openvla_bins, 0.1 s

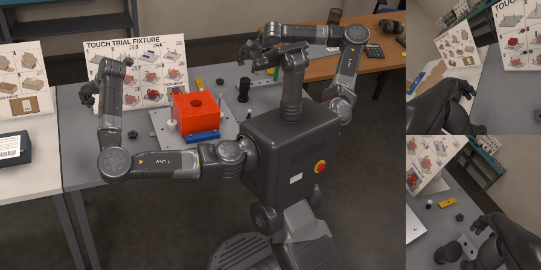R 192 -297 1717, -3 76 65, -57 -55 61, 60, tips 15 9 124, 24 85 126, 6 84 126, -10 40 66, -21 39 60. L -368 -100 1399, -3 75 67, 86 36 -36, 61, tips 15 -9 125, 24 -85 125, 6 -84 126, -10 -41 66, -22 -40 59. Base. Camera 1084, 4 -74 -67

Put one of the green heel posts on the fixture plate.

146 120 137 129 123 125 159 128 128 128 128 128 128 128 128 128 128 128 128 128 128 128 128 128 128 128 128 128 160 128 128 128 128 128 128 128 128 128 128 128 128 128 128 128 128 128 128
